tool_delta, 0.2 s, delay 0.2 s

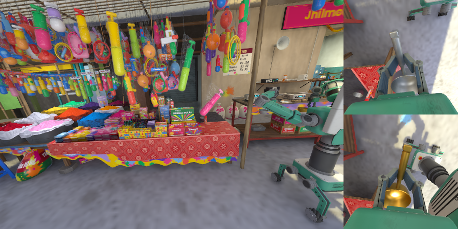R 1615 480 1315, 0 100 0, -3 0 -100, 14. L 1176 480 1360, 0 100 1, 6 1 -100, 14. Base. Camera 829, -2 31 95, 100 8 0

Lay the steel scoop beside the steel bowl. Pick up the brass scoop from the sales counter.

R501500500500500500486 L501500499500500500486 B463582500
